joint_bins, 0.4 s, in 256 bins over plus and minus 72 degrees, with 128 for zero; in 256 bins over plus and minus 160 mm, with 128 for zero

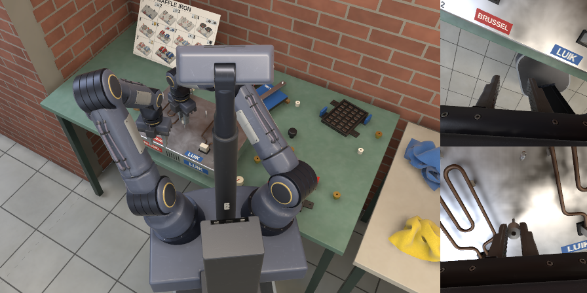R joints -40 68 -13 64 -5 60 88, 517 111 938, 0 0 -100, -77 -63 0, 18. L joints -14 20 -11 121 -24 43 5, 371 204 987, 0 0 -100, -31 -95 0, 42. Torso joints 580. Base. Camera -532 50 2096, 61 -5 -79, -9 -100 -1

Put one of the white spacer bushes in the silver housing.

129 131 128 128 128 124 128 0 128 128 128 128 128 128 128 97 128 128 128 128
